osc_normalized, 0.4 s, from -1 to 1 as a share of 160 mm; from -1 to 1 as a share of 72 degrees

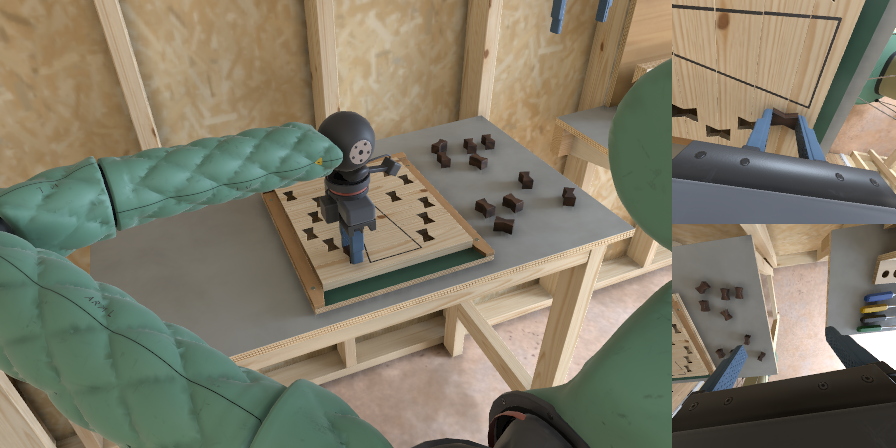R 743 -543 279, 0 0 -100, 0 -100 0, 110. L 598 57 46, 0 0 -100, -99 11 0, 33. Camera -42 360 641, 73 -32 -61, -44 -90 -6

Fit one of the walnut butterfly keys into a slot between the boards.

[0.003, 0.006, 0.000, 0.000, 0.000, 0.001, -1.00, -0.004, 0.007, 0.016, 0.000, 0.000, 0.001, 0.22]
